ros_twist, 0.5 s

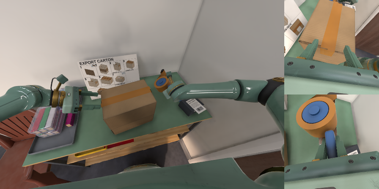R 517 -244 192, 69 -26 -68, 19 -84 51, 22. L 421 173 267, 25 -79 -56, -95 -30 -1, 70. Base. Head -7 50. Camera 129 -10 630, 64 -8 -77, -12 -99 0

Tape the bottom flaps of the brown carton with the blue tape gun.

right_twist: {linear: {x: -0.020, y: -0.035, z: -0.207}, angular: {x: 0.79, y: -0.42, z: -0.89}}
right_gripper: {position: 0.000}
left_twist: {linear: {x: -0.003, y: 0.047, z: -0.147}, angular: {x: 0.02, y: 0.01, z: -0.07}}
left_gripper: {position: 0.070}
cmd_vel: {linear: {x: 0.000, y: 0.000}, angular: {z: 0.000}}
head: {pan: 0.00, tilt: 0.00}
